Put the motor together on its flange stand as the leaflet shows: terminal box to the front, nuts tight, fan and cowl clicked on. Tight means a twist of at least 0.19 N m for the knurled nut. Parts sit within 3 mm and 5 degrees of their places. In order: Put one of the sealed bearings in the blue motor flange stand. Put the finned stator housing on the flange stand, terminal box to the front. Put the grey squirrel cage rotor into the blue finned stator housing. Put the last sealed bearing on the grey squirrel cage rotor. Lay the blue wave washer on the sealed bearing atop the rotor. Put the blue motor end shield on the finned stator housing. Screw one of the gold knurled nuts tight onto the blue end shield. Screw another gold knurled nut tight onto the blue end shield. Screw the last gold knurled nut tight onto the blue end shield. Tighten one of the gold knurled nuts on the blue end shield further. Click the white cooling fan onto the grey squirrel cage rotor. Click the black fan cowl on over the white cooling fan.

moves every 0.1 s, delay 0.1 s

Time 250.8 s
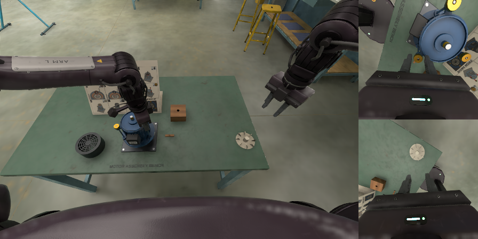C555 R582600328500600500556500417038e617517264 L461631330500600500448500585033e403534294

L499500499500446499500e503497501
L500499499500446499500
L499500499499449500482
L498500499500465500500
L499499499500483500500
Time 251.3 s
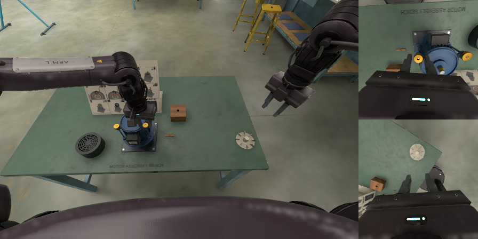C555 R582600328500600500556500417038e616517264 L461631330500600500400500501033e402537294

L500499499500494500500
hold
L499500498
hold
L499500498500500500500
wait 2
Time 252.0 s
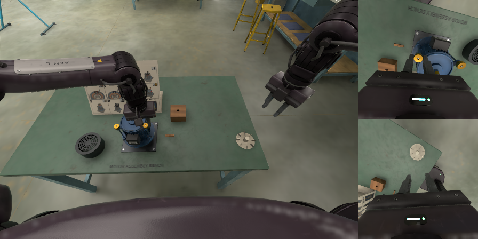C555 R582600328500600500556500417038e617517264 L461631330500600500401500486023e402538293

L499500498500523500500e503493501
L499500498500546500500
L499500498500553500500
L499500498500554500500e505490501
L499500498500554500500
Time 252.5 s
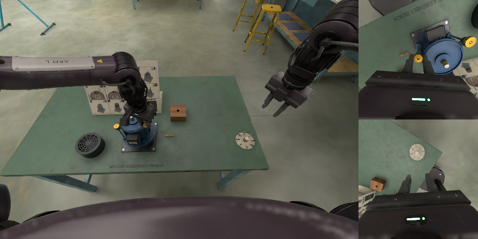C555 R582601328500600500556500417038e616517264 L461631330500600500412500548023e402535294

L499500498500554500500
L499500498500554500500e507489501
L498500498501554500500
L498500499501554500500
L498500499500554501500e510488502
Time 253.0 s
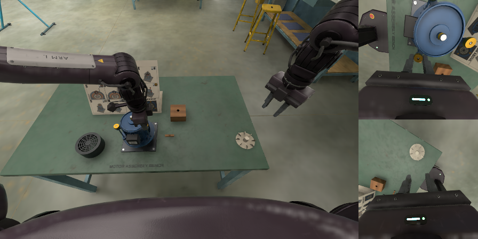C555 R582600328500600500556500417038e616517264 L461630330501600500496500600023e405528293

L498500499501554501500
L498500499501554500500e504497501
L498500499500554500500
L498500499500554500500e502500501
L499500499501554500500
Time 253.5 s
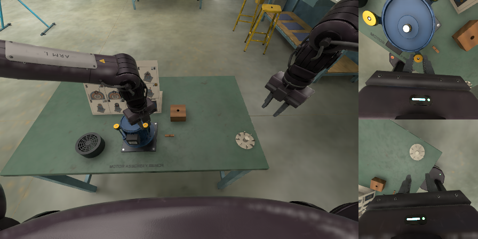C555 R582600328500600500556500417038e616517264 L461631330500600500584500555023e407524293

L499500500501554500500e502502502
L499500500501554500500e500504502
L499500500501553500500e499504501
L499500500500554500500
L499500500500554500500e503499501
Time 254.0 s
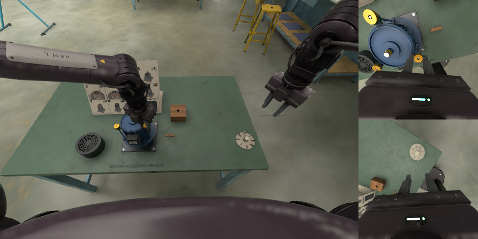C555 R582601328500600500556500417038e616517265 L461631330500600500590500457023e407524294

L499500500501554500500e500503501
L499500499501554500500
L500500499501554500500e500502501
L500500499500554500500
L500500499500554500500e502502502
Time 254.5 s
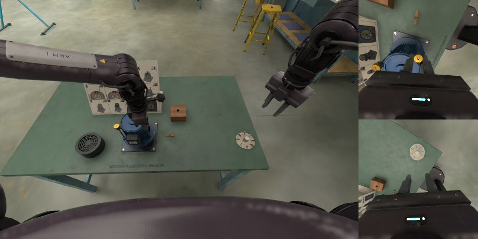C555 R582600328500600500556500417038e617517264 L461631330500600500510500401023e408524293

L500500499500554500500
L500500499500554500500
L500500499500551500514
L500500498500536500509
L500500498500518500500
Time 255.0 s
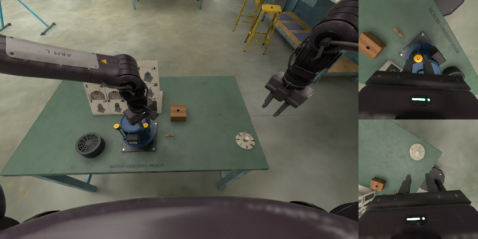C555 R582600328500600500556500417038e617517264 L461631331500600500423500436023e410521293

hold
L499500498500501500500
L499499499
hold
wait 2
L499499499500477499500
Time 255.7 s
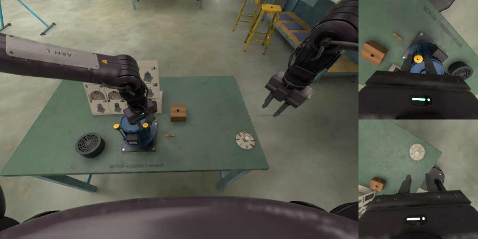C555 R582600328500600500556500417038e616517264 L461631330500600500417500444032e410520293

L499499499500454499500
L498500499500447500500
L498500499500447500500
L499500499500446500500
L500500499500446500500
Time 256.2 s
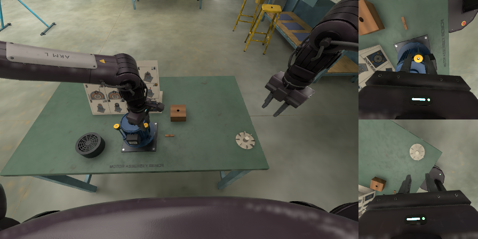C555 R582600328500600500556500417038e617517264 L461631330500600500478500403032e406526293

L500499498500446500500e496510501
L499499498500446500500
L499500499500446500500
L499500499500446500500
L499499499500446500500e498509501
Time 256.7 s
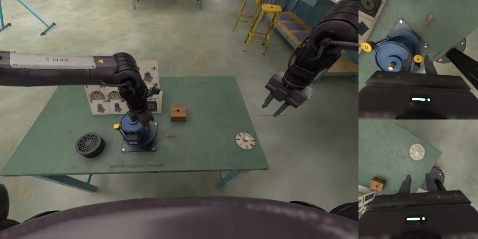C555 R582600328500600500556500417038e617517264 L461631330500600500572500431032e404532294

L499499499500446500500
L500499499500446500500e501501501
L499500499500447500500e502499501
L500499499500447500500e501501501
L499500498500446500500e502498501
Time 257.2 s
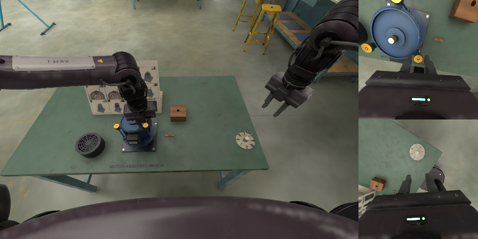C555 R582600328500600500555500417038e617517264 L461631330500600500597500526032e403535294

L499500499500446500500
L499499499500446500500e501501501
L499500499500446499500e500499500
L500499499500446499500
L499499498500446500500e502500501
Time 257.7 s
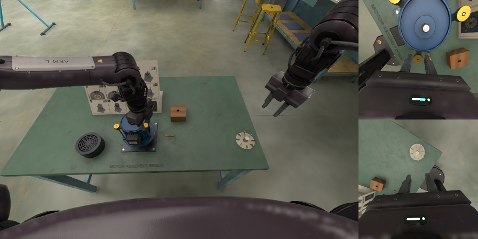C555 R582600328500600500556500417038e617517264 L461631330500600500527500596032e403535294

L498500499500446500500e503497501
L499499499500446500500
L499499499499446500500e503500502
L499500499500446500500
L500499499500446500500e501500501
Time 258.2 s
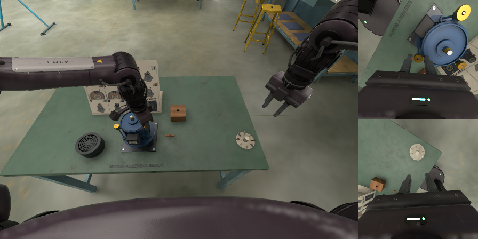C555 R582600328500600500556500417038e617517264 L461631330500600500432500573032e403535294

L499500498500446499500e503498501
L500499499500449499482
L499500498500465500500
L498500499500483500500
L499499499500494500500
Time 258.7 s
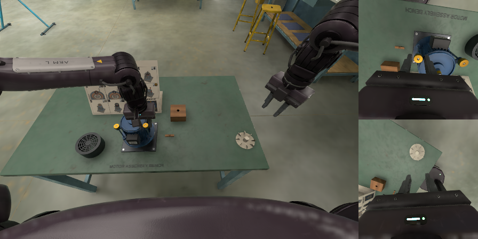C555 R582600328500600500556500417038e616517264 L461631330500600500400500491032e402536294

hold
L499499499500500500500
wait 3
L499499499500523500500e503494501
L499499499500546500500
L499499499500553500500
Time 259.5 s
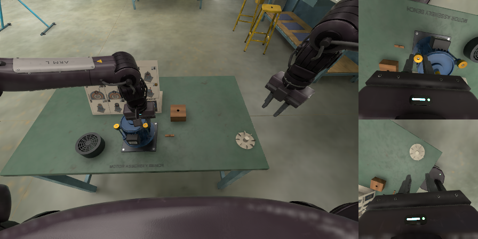C555 R582600328500600500556500417038e617517264 L461631330500600500400500499023e402535294

L499499499500553500500e506489501
L499499499501554500500
L499499499501554500500
L499499499501554500500e507488501
L499499499501554500500
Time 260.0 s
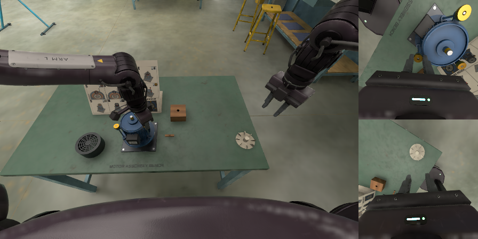C555 R582600328500600500556500417038e616517264 L461631330500600500447500585023e404530293

L499499499501554501500
L499499499501554501500e509489501
L499499499501554500500e505496501
L499499499501554500500
L499499499501554500500e502500501
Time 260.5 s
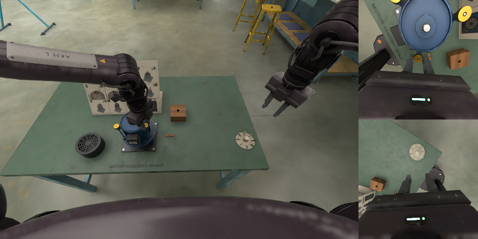C555 R582600328500600500555500417038e616517264 L461631330500600500546500589023e407525293

L499499499501554500500
L499499499500554500500e500502501
L499499499500554500500
L499499499500554500500e502499501
L499499499500554500500e500502501
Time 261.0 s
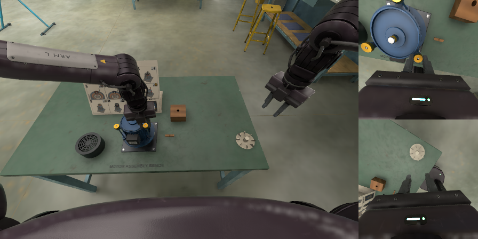C555 R582600328500600500556500417038e617517264 L461631330500600500600500507023e408524294

L499499499500554500500
L499499499501554500500e501502501
L499499499501554500500
L499499499500554500500e500503501
L499499499500554500500
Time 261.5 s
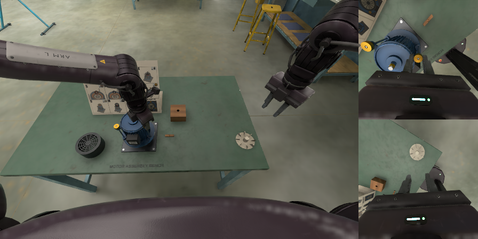C555 R582601328500600500556500417038e617517264 L461631330500600500557500418023e408524293

L499499499500554500500e501502501
L499499499500554500500
L499499499500554500500
L499499499500554500500
L499499499501551500515
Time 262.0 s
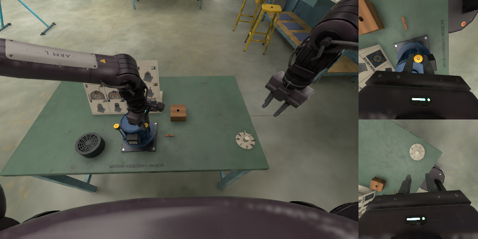C555 R582600328500600500556500417038e617517264 L461631330500600500450500413023e409521293

L499499499501535500510
L499499499500517500500
L499499499500507500500
hold
hold
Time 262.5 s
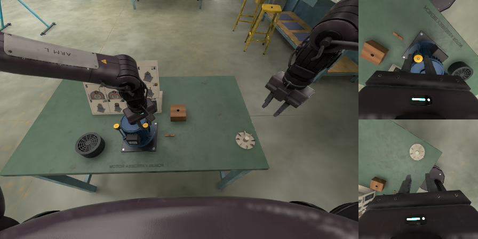C555 R582600328500600500556500417038e616516264 L461631330500600500417500444037e411519293

hold
hold
hold
L499500499500477500500
L499500499500454500500
L499499499500446499500
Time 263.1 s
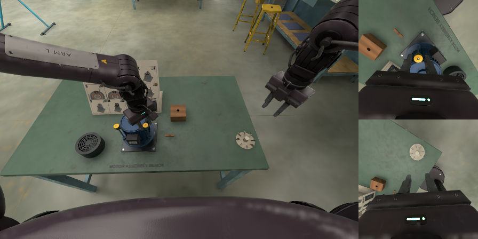C555 R582600328500600500556500417038e616517264 L461631330500600500433500426033e410520293

L499499498500446499500
L499500498500446500500e496511502
L499500499500446500500
L500499499500446500500
L500499499500446500500
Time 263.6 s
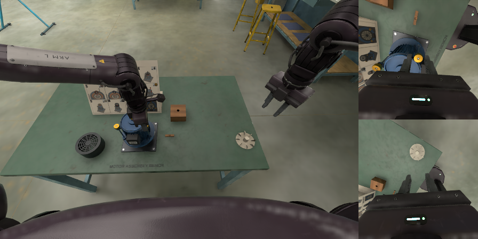C555 R582600328500600500556500417038e617517264 L461631330500600500529500404033e406527294

L499500499500446500500
L499500499500446499500e497510501
L499499499500446499500
L499499499500447500500
L499500498500447500500
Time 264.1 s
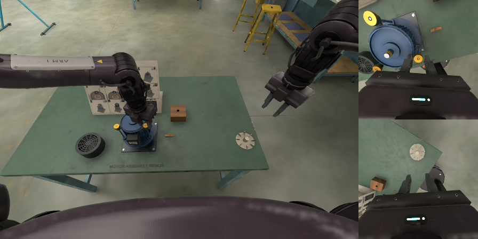C555 R582601328500600500556500417038e617517264 L461631330500600500597500476033e403533294

L499499499500446500500e502500501
L499499499500446500500
L500499499500446500500e501501501
L499500498499446500500e502496501
L499499499500447500500
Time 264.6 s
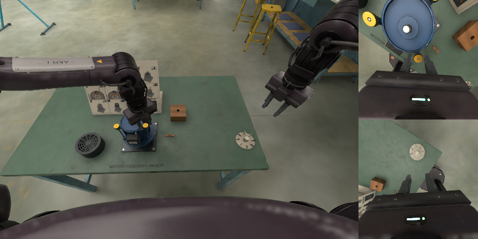C555 R582600328500600500556500417038e617517264 L461631330500600500571500571033e402535294

L499500499500446500500e501501501
L499500499500446499500e503498501
L500499499500446500500
L499499498500446500500e501501501
L499500499500446500500e501500501
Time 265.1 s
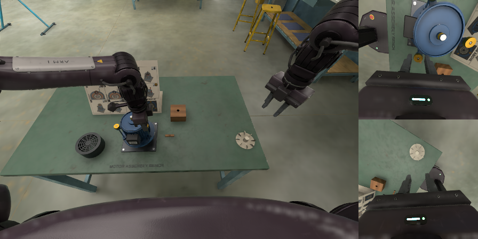C555 R582600328500600500556500417038e617517264 L461631330500600500476500597033e403535294

L499499499500446499500e502501501
L499500499500446499500e502499501
L499499499500446500500
L499499499499446500500e499507501
L499500499499449499482
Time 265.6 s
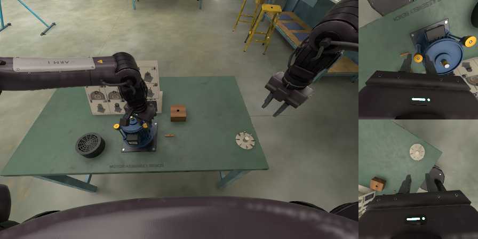C555 R582601328500600500556500417038e617517264 L461631330500600500405500530033e402535294

L499499499500465500500
L499499498500483500500
L500499498500494500500
hold
hold
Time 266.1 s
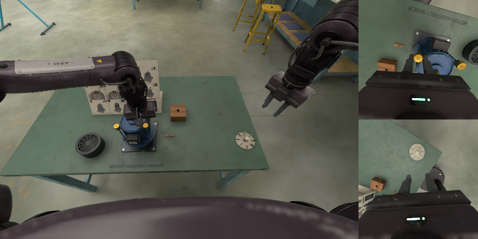C555 R582600328500600500556500417038e617517264 L461631330500600500401500485023e402538294

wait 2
L499500498500521500500
L499500498500543500500e504490501
L499500498500550500500
L499500498500550500500
L499500498501550500500
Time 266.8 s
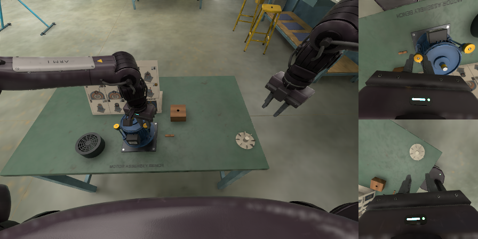C555 R582600328500600500556500417038e616517264 L461631330500600500407500536023e402535294

L499500498501550500500e505490501
L499500499500551500500
L499500499500551501500
L499500499500550501500e506490501
L499500499500550500500
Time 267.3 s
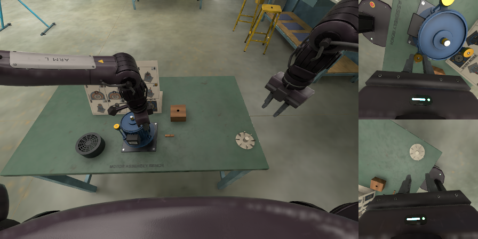C555 R582601328500600500556500417038e617517264 L461631330500600500476500597023e404531294

L499500499501550500500e506489500
L499500499501550500500
L499500499501550500500
L499500499501550500500e503498501
L499500499501551500500
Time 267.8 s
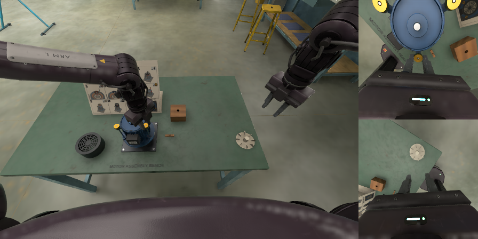C555 R582600328500600500556500417038e616517264 L461631330500600500565500576023e407524294

L499500499500551500500e501502501
L499500499500550500500
L499500499500550500500e500502501
L499500499501550500500
L499500499501549500500e502499501
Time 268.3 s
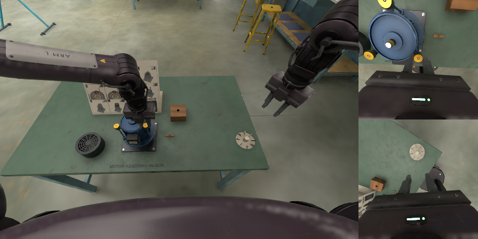C555 R582600328500600500556500417038e616517264 L461631330500600500600500490023e407524294

L499500499500542500500e500505502
L499500499500534500500
L499500499500530500500
L499500499500530500500
L499500499500530500500e499505501
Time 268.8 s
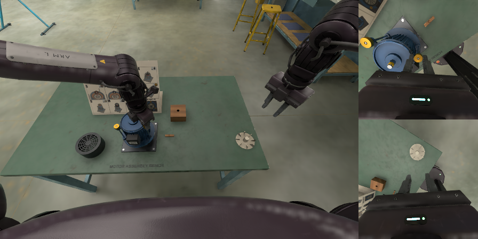C555 R582601328500600500556500417038e616517264 L461631330500600500567500426023e408524293

L499500499500529500500
L499500499500529500500
L499500499501530500500
L499499499501530500500e499504501
L499499499500530500500
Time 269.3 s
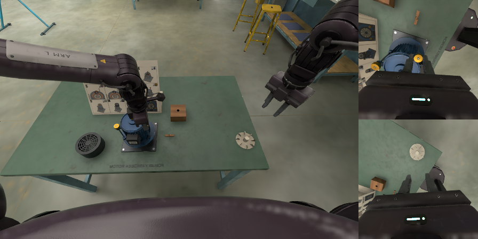C555 R582600328500600500556500417038e616517264 L461631330500600500518500402024e408523293

L499499499500530500500
L500499499500528500515
L500499499500521500511
L499499499500513500500e499504501
L499500499500506500500
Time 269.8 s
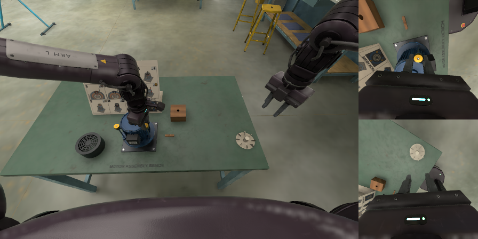C555 R582600328500600500556500417038e617517264 L461631330500600500469500405028e408523293

hold
hold
hold
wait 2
L499492498
L498485499500499500505
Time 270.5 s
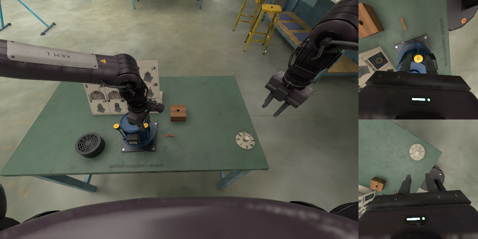C555 R582600328500600500556500417038e616517264 L461631330500600500464500407034e408524294

L497480502501495500500
L495480505500488500500
L493486509500477499500
L492494511500468499497
L491498512500464500500
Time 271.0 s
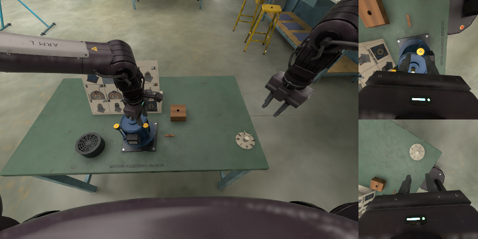C555 R582600328500600500556500417038e616517264 L459622333500600500482500402039e405521291

L490499514500464500500
L490500514500464500500
L490500513500463500500e502507504
L490499513500463500500e503506504
L490499513500463500500e503507504
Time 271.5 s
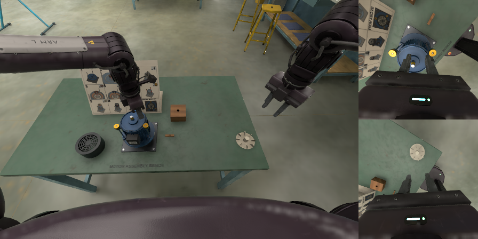C555 R582600328500600500556500417038e617517264 L454622342500600500556500417036e405526292

L490499514500464500500
L490500514500464500500
L490500513500463500500
L491499513501463500500
L490499513501464500500e507502505
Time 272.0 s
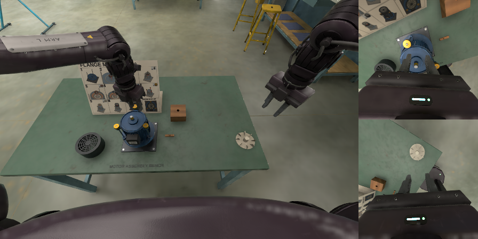C555 R582600328500600500556500417038e617517264 L450622349500600500594500466036e405530294

L491500513500464500500e509499505
L492501512500465500500e508503505
L493504509500469500500
L494510506500480500500
L495516504500491500500
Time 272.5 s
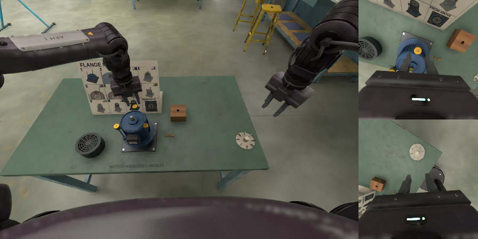C555 R582600328500600500555500417038e617517264 L445623356500600500595500532036e407532295

L497518502501497500500
L499515500501499500478
L499508498
L499502498
hold
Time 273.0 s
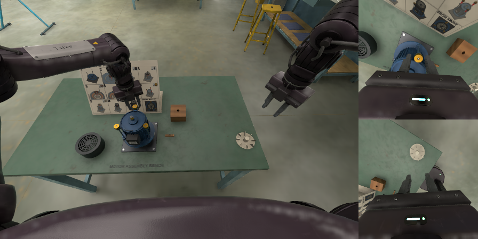C555 R582600328500600500556500417038e617517264 L444631357500600500592500540036e408536297

hold
hold
hold
hold
L499499499500512501500
L499499499500524501500
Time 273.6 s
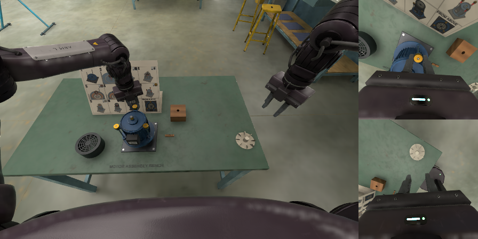C555 R582600328500600500556500417038e617517264 L444631357501600501592499540023e407536297

L499499499500528500500
L499499499500528500500
L498499498500528500500
L498499498500528500500
L498499498500528501500e508492502
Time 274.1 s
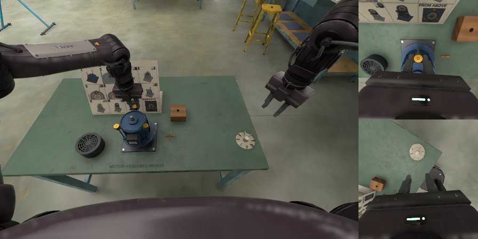C555 R582600328500600500556500417038e616517264 L444631357501600500599499486023e409533297

L498499499500529501500
L498499499500529500500
L498499499501529500500e502503502
L498499498501529500500
L498500498500528500500e503502502
